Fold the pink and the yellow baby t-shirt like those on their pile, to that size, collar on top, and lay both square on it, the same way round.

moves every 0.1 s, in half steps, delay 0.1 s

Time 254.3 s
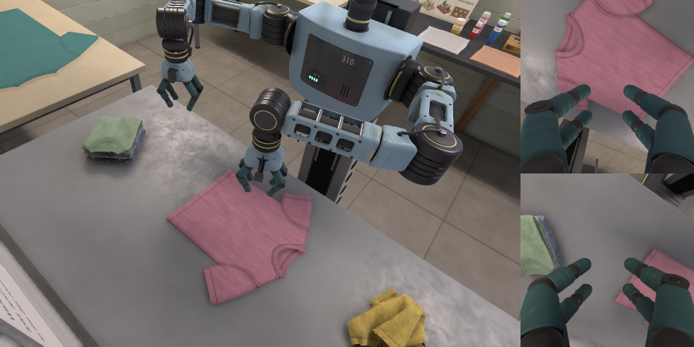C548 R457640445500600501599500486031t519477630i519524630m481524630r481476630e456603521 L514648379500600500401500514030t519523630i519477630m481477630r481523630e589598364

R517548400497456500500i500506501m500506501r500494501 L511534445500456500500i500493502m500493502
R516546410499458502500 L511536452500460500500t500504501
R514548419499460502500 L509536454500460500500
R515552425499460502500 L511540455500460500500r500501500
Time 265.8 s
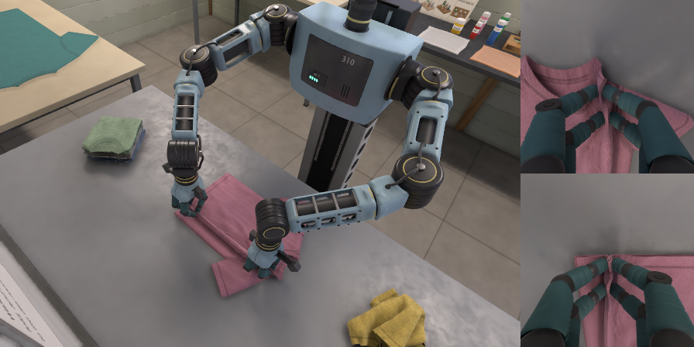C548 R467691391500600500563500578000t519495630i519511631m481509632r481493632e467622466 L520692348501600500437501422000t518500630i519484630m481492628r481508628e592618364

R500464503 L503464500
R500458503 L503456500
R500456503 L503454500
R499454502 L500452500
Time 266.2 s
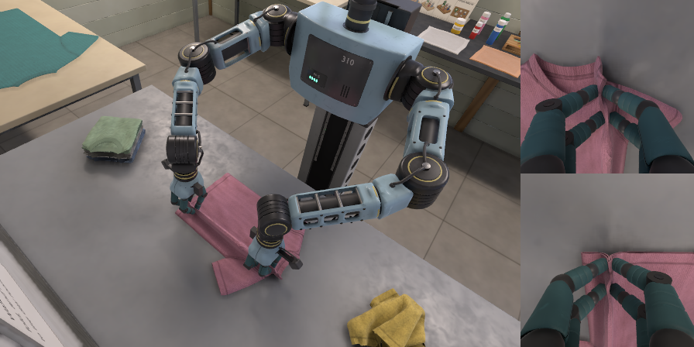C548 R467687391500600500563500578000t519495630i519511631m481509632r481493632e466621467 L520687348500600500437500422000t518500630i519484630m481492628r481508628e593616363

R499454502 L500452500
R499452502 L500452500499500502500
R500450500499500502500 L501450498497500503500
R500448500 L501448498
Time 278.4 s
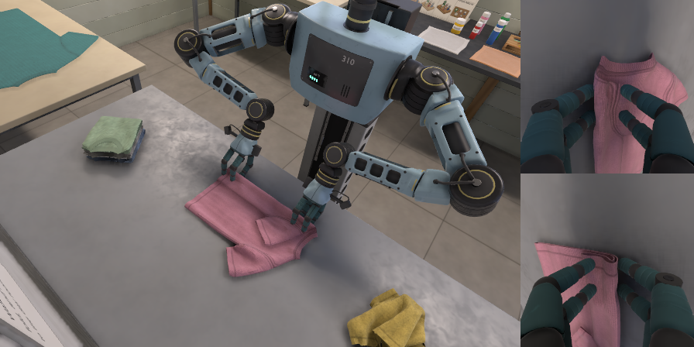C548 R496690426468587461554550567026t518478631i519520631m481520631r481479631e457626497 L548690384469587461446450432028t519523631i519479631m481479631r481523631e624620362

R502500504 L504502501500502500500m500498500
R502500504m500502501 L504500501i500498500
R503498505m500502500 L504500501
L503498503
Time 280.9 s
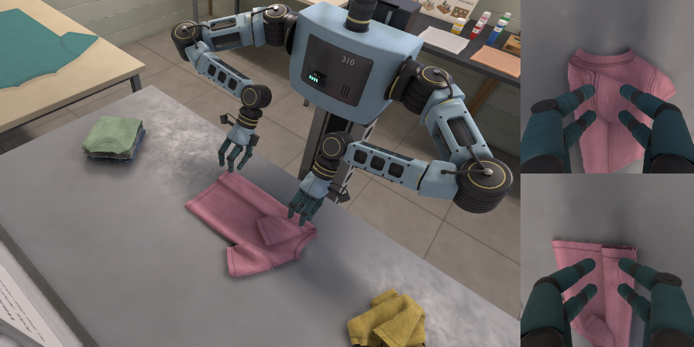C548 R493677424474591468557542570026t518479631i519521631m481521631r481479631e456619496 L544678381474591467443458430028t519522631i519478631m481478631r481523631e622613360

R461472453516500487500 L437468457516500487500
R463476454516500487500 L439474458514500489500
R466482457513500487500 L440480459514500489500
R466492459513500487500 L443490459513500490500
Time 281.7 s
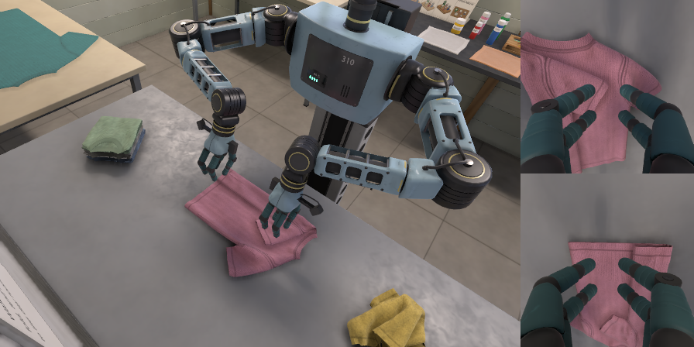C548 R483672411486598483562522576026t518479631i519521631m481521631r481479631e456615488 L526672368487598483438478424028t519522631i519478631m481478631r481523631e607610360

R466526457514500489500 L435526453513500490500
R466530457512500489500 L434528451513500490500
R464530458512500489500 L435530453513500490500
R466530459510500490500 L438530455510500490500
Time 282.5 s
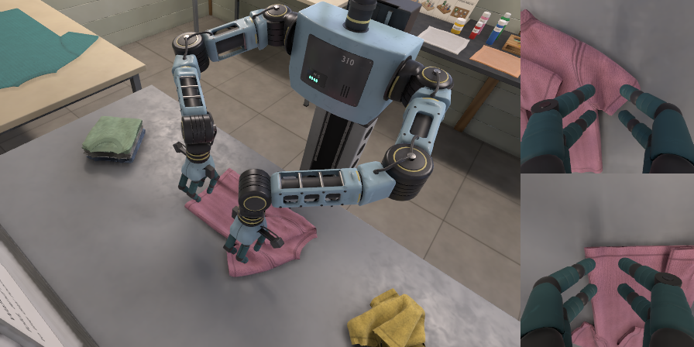C548 R473680398498600497563504578026t518479631i519521631m481521631r481479631e461618475 L507680354498600497437496423028t519522631i519478631m481478631r481523631e583614367

R490514487504500498500 L479516485503500497500
L489508491
hold
R500502500500500500500 L498502499
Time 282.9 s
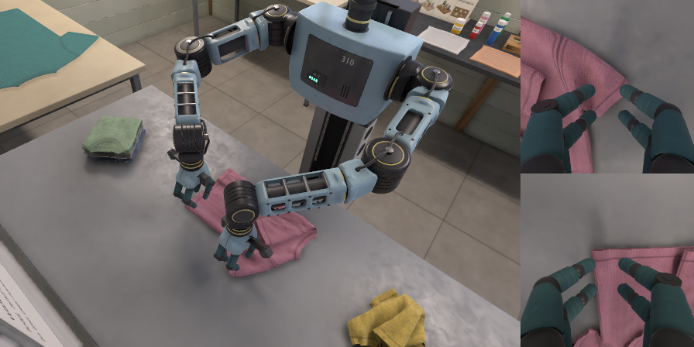C548 R471683395500600500563500578026t518479631i519521631m481521631r481479631e463619471 L503683351500600500437500422028t519522631i519478631m481478631r481523631e576616372

R500502500
hold
hold
R502506501 L502506501
R500512500 L503512503
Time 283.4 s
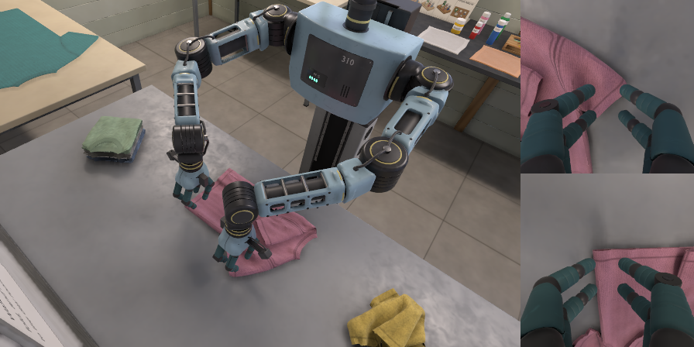C548 R470683395500600500563500578026t518479631i519521631m481521631r481479631e463619470 L503683350500600500437500422028t519522631i519478631m481478631r481523631e575616372

R501520498 L505520504
R500526497 L505526504
R501530496 L507532503500498500500
R501532496 L507532503
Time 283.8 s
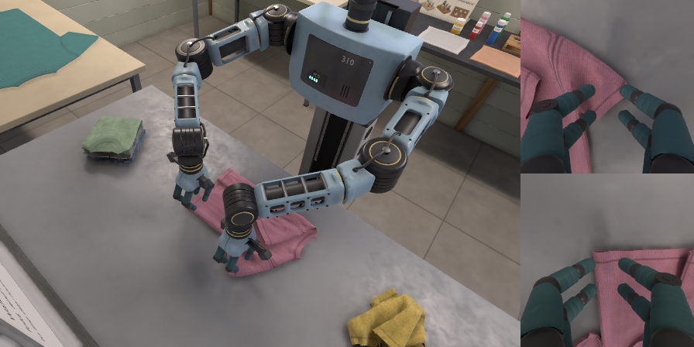C548 R470685394500600500563500578026t518479631i519521631m481521631r481479631e464620470 L503685350500600500437500422028t519522631i519478631m481478631r481523631e575617372

R501528496 L505530504
R500524497 L505522504
L503516503
hold
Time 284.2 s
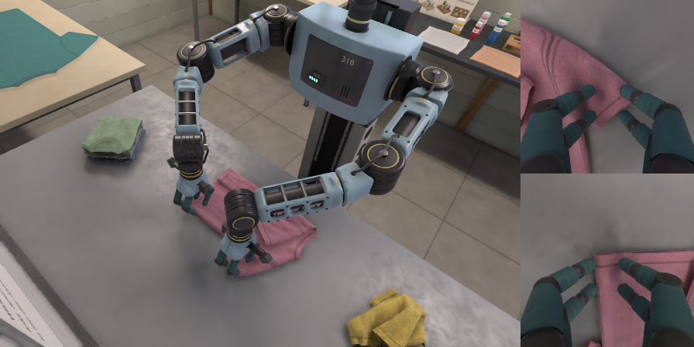C548 R470689394500600500563500578026t518479631i519521631m481521631r481479631e465622469 L503689351500600500438500422028t519522631i519478631m481478631r481523631e575619373

R502504501
hold
hold
R502502501
R502504501 L502504501
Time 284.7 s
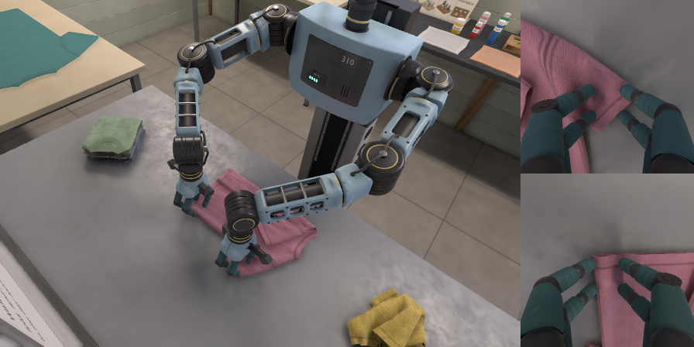C548 R470690394500600500563500578026t518479631i519521631m481521631r481479631e465622469 L504690351500600500438500422028t519522631i519478631m481478631r481523631e575619373

R502506501 L502506501
R502508501 L502508501
R502508501 L502508501
R502508501 L502508501
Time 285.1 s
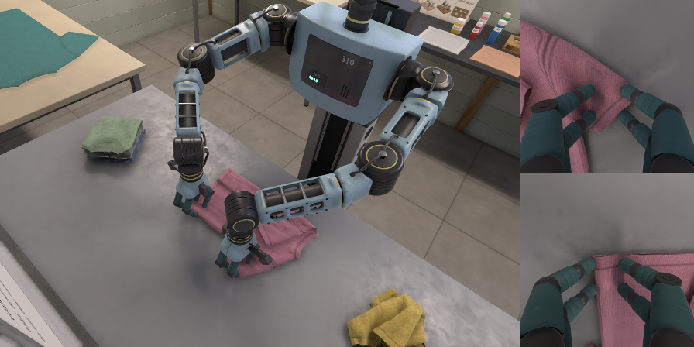C548 R470691394500600500563500578026t518479631i519521631m481521631r481479631e465622469 L504691351500600500438500422028t519522631i519478631m481478631r481523631e575619373

R502510501 L502508501
R502510501 L502510501
L502510501
Ri500501500
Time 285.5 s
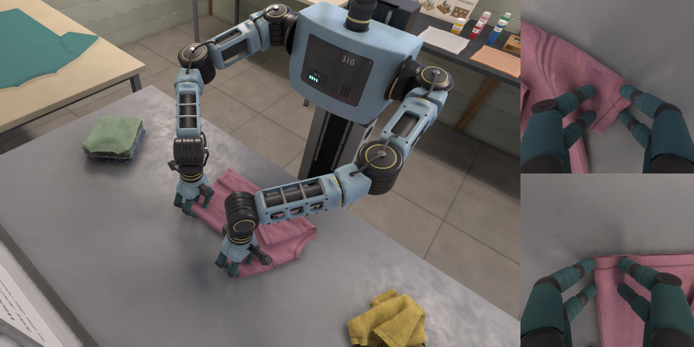C548 R470692394500600500563500578026t518479631i519520631m481521631r481479631e465623469 L504692351500600500438500422028t519522631i519478631m481478631r481523631e575620373

R500508500 Lm500499500
Rm500501500 L502508501
Li500499501
Ri500502500 Lm500499501
hold
Ri500502501 Lt500499500
Rm500501501 Lm500498501
Rt500505500i500497501m500496501r500505500 Lt500495500i500504500m500504500r500494500
Li500505500m500505500
Rt500505500i500496500m500496500r500505500 L500506500t500495500r500494500
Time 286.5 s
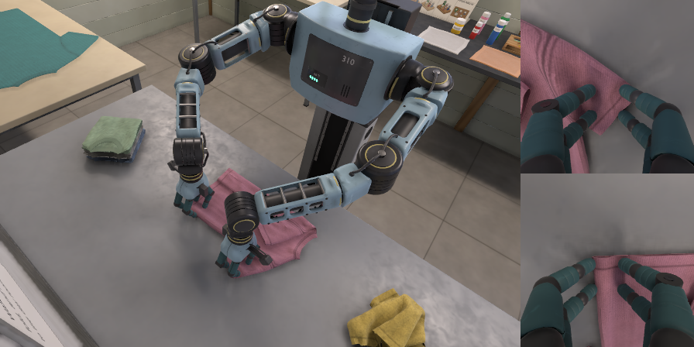C548 R470692394500600500563500578025t518480631i519520631m481521631r481480631e466623468 L504692351500600500438500422026t519521631i519479631m481479631r481522631e575620374

Rt500505500i500495500m500495500r500505500 Lt500495500i500504500m500505500r500494500
Rt500505500i500495500m500495500r500505500 Lt500495500i500504500m500504500r500494499
R500506500t500505500r500505500 L500508500t500495500i500504500m500504500r500494499
Rt500505500i500496500m500496500r500505500 Lt500495500i500504500m500504500r500495500
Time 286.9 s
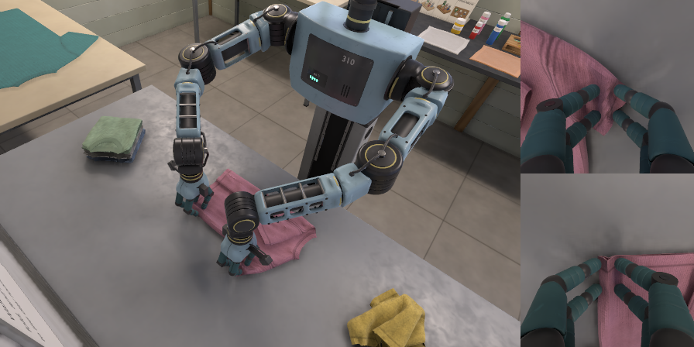C548 R470692394500600500563500578013t518486631i519515631m481516631r481486631e466623468 L504692351500600500438500422014t519514631i519484631m481485631r481514631e575620374

Rt500505500i500496500m500496500r500505500 L502506501t500496500i500504500m500504500r500495500
Rt500505500m500496500r500505500 Lt500496500i500504500m500504500r500496500
R500508500t500505500i500496501m500496501r500505500 Lt500496500m500504500r500495500
Rt500505500m500496501r500506500 Lt500496500i500498500m500504500r500495500
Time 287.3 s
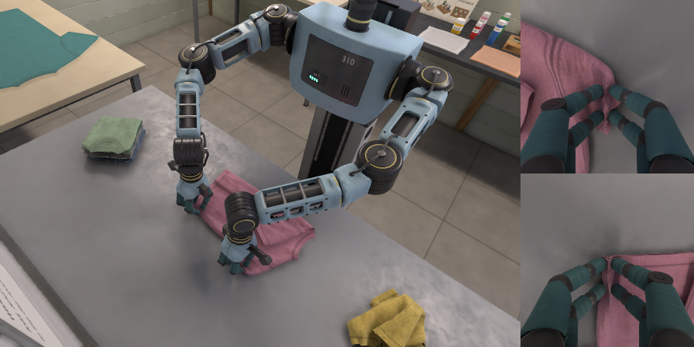C548 R470692394500600500563500578004t518492631i519512631m481511631r481491631e466623468 L504692351500600500438500422005t519509631i519488631m481489631r481509631e575620374

R500508500t500506499i500495500m500495500r500506499 L500508500t500496500m500504500r500495500
R500508500t500507499i500500499m500499499r500507499 L500508500t500495500m500499500r500494499
R500508500t500511495i500486494m500485494r500515493 Lt500495500r500493499
Rt500526483i500463475m500463475r500537473 Lt500495500r500493499
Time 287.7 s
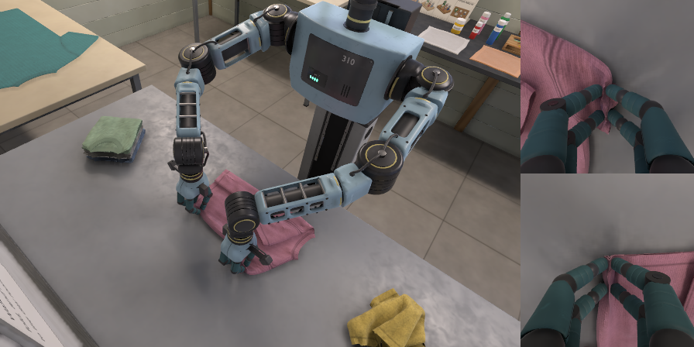C548 R470691394500600500563500578002t518494632i519512632m481511632r481493632e466623468 L504692351500600500438500422002t519505631i519487631m481490631r481507632e575620374

Rt500536469i500449452m500450451r500548448 Lt500485491i500524489m500526487r500474484
Rt500538464i500448443m500449442r500549439 Lt500472478i500544468m500545465r500457461
L502506501t500464465i500552447m500553443r500451438
R500506500m500449443 L502506501m500552443
Rt500538465
L502508501
hold
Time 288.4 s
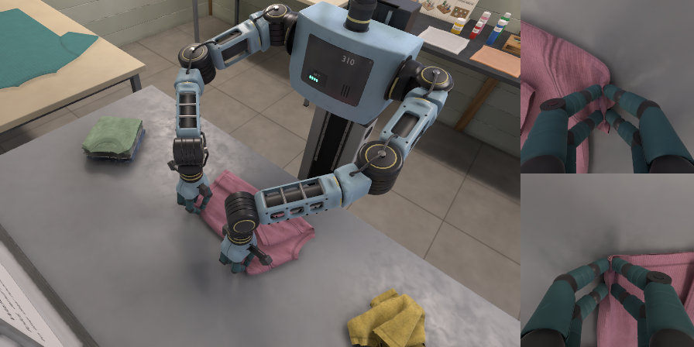C548 R470692394500600500563500578000t518496631i519511631m481510631r481495632e466623468 L504692351500600500438500422000t519503631i519487630m481489631r481504632e575620374

R502508501
L502506501
hold
R500506500
L502508501
R500508500
hold
hold
R502506501
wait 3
L502504501
R500504500 L502500501
R502500501 L502492504
R502496501 L502484504501502498500t500464466
R503492503 L503474505
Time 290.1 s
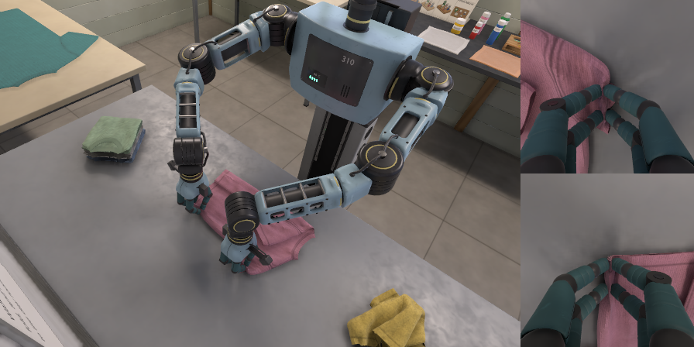C548 R470692394500600500563500578000t518496631i519511631m481510631r481495632e465623469 L504691351500600500438500422000t519503631i519487630m481489631r481504632e575620373

R502488504 L505470507
R502488504 L507468508
R503486505 L508466509
R505488504499500502500 L510466510497500500500
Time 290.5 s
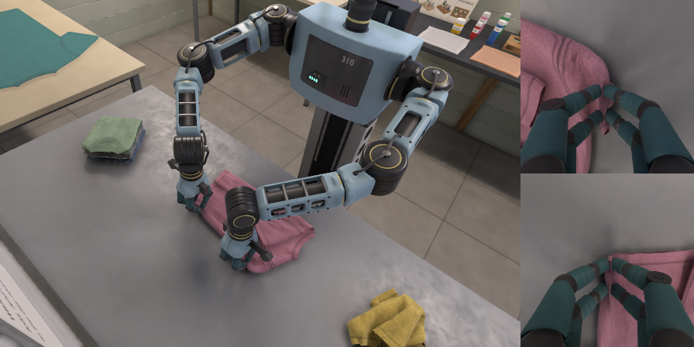C548 R470690394500600500563500578000t518496631i519511631m481510631r481495632e465622469 L504687352500600500437501422000t519503630i519487630m481489631r481504632e576618372

R507486508497500503500 L511464512496500502500
R508486509495500506500 L516464518493500505500
R510486510492500507500 L520460524492500507500
R511486512490500510500 L523460529491500508500
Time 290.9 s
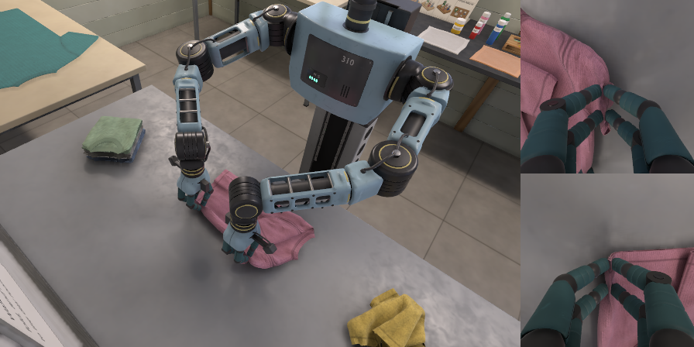C548 R471688395499600499563502578000t518496631i519511631m481510631r481495632e464621470 L505682353500600498437499422000t519503630i519487630m481489631r481504632e580615369

R511486514488500508500 L526462531490500510500
R513488516487500510500 L528466533488500511500
R513490516487500510500 L528470533488500511500
R513492516490500510500 L528476533490502510500
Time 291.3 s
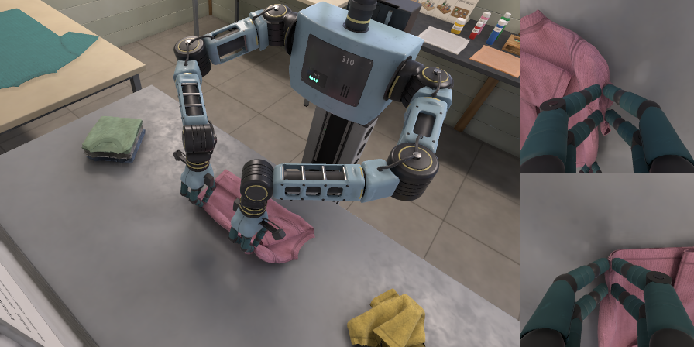C548 R472685396494600493563509577000t518496631i519511631m481510631r481495632e462620475 L509676357495600493437491423000t519503630i519487630m481489631r481504632e587612365

R514494514490500510500 L526482531491502508500
R513494516491500508500 L526486531491500508500
R513496516491500508500 L528488533491500508500
R513496516491500508500 L526490534491500508500
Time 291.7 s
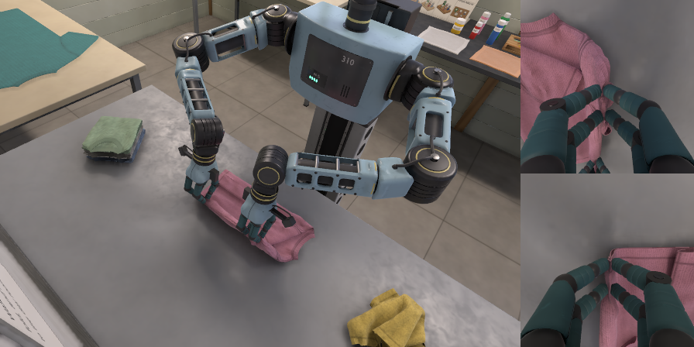C548 R474684398489599487562517576000t518496631i519511631m481510631r481495632e460620478 L512672362490599487438483424000t519503630i519487630m481489631r481504632e594610362

R513498516489500507500 L528490535491500508500
R511498514488500508500 L528494535491500508500
R510500516488500508500 L528496535491500508500
R512502517490500510500 L529502537490500510500
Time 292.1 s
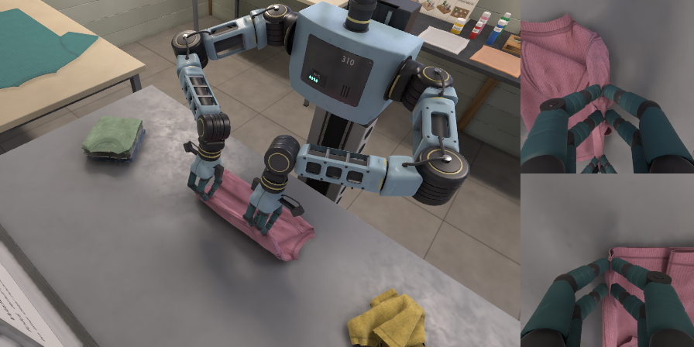C548 R475683400485597482561523575000t518496631i519511631m481510631r481495632e459620482 L516670367485597482439477425000t519503630i519487630m481489631r481504632e598609361

R512504517490500510500 L529506537488500508500
R513506519488500511500 L531512538488500508500
R515506517488500511500 L531516538488500508500
R513508519488500511500i500449444 L533520539488500511500
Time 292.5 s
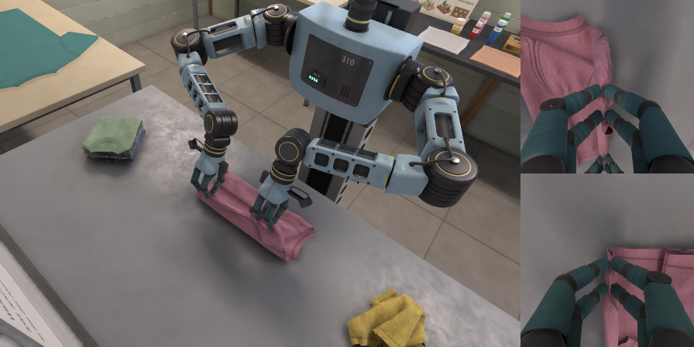C548 R477684402480595476560531574000t518496631i519511631m481510631r481495632e458620485 L520671372481595476440469426000t519502630i519487630m481489631r481504632e602610360

R513508516487500510500 L531524538488500511500
R513510516488500508500 L529526537490500510500
R513510516488500508500 L528528535491500508500t500464467
R513510516491498508500 L526528534492500507500
